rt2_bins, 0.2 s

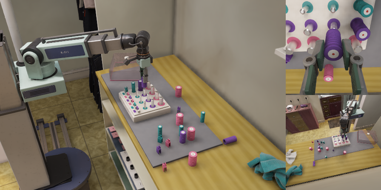R 551 -299 1028, 0 0 -100, -1 100 0, 28. Base. Camera 71 -1564 1854, 29 77 -57, 93 -37 -3

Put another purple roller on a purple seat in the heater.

0 128 129 121 128 128 128 202 128 128 128
